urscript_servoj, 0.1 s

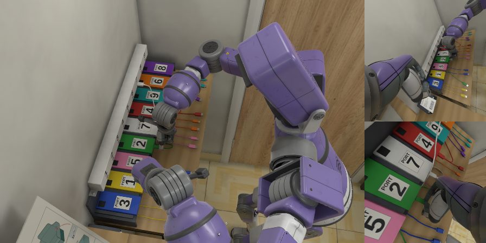R joints 92 33 -92 101 72 -88 163, 453 -76 911, 5 51 -86, -6 -85 -52, 0, tips 15 39 106, 19 53 109, 6 45 63, -10 43 56. L joints 137 74 -83 116 112 -80 3, 391 234 1261, 0 0 -100, -71 70 0, 4, tips 18 -33 107, 18 -61 108, 6 -43 74, -10 -40 66. Torso joints 488. Base. Camera 256 595 2078, 10 -57 -82, -98 -17 0
servoj([1.6005, 0.5836, -1.5978, 1.7611, 1.2525, -1.5308, 2.8526]) # right
rq_move(255) # right
set_thumb([0.015, 0.039, 0.106]) # right
set_index([0.019, 0.053, 0.109]) # right
set_middle([0.006, 0.045, 0.063]) # right
set_ring([-0.010, 0.043, 0.056]) # right
servoj([2.3844, 1.2983, -1.4438, 2.0180, 1.9539, -1.3942, 0.0444]) # left
rq_move(244) # left
set_thumb([0.018, -0.033, 0.107]) # left
set_index([0.018, -0.061, 0.108]) # left
set_middle([0.006, -0.043, 0.074]) # left
set_ring([-0.010, -0.040, 0.066]) # left
set_torso([0.488])
set_base([0.000, 0.000, 0.0000])

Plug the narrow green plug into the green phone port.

servoj([1.6046, 0.5620, -1.5906, 1.6991, 1.2549, -1.5228, 2.8159]) # right
set_thumb([0.020, 0.051, 0.098]) # right
set_index([0.022, 0.039, 0.099]) # right
servoj([2.3780, 1.2907, -1.4486, 2.0052, 1.9507, -1.3906, 0.0372]) # left
rq_move(243) # left
set_base([0.000, 0.000, 0.0001])
